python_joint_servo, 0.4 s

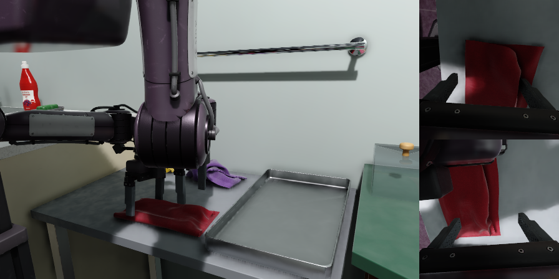R joints -1 -3 -21 89 -26 -93 -45, 388 -47 777, -8 0 -100, 100 3 -8, 102. L joints -8 -3 -19 90 -21 -94 -49, 328 61 746, -20 0 -98, 98 2 -20, 110. Torso joints 811. Base. Camera -257 -432 1104, 86 44 -25, 44 -90 -4
right.servo_j([-0.015, -0.047, -0.362, 1.546, -0.455, -1.623, -0.778])
right.gripper.move(0.102)
left.servo_j([-0.144, -0.047, -0.335, 1.570, -0.362, -1.637, -0.857])
left.gripper.move(0.110)
torso.move(0.811)
base.move(0.000, 0.000, 0.000)

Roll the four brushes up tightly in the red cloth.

right.servo_j([0.096, -0.067, -0.352, 1.425, -0.448, -1.544, -0.794])
right.gripper.move(0.110)
left.servo_j([-0.178, 0.020, -0.395, 1.623, -0.349, -1.563, -0.810])
